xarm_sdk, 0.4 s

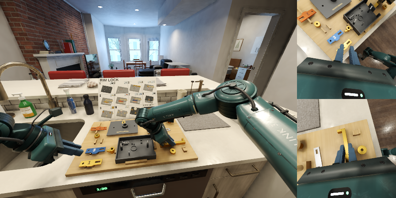R 490 -173 954, 2 -65 -76, -100 -3 0, 12. L 420 205 1037, 34 -50 -80, -81 -59 3, 18. Base. Camera 121 -12 1359, 90 -11 -41, -13 -99 0
right.set_servo_cartesian([490.1, -173.5, 954.4, -179.7, -40.7, -88.4])
right.set_gripper_position(91)
left.set_servo_cartesian([420.4, 205.1, 1037.3, 177.8, -37.2, -52.4])
left.set_gripper_position(135)
base.move(0.0, 0.0, 0.0)

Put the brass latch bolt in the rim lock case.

right.set_servo_cartesian([490.1, -173.5, 965.9, -179.7, -40.7, -88.4])
right.set_gripper_position(0)
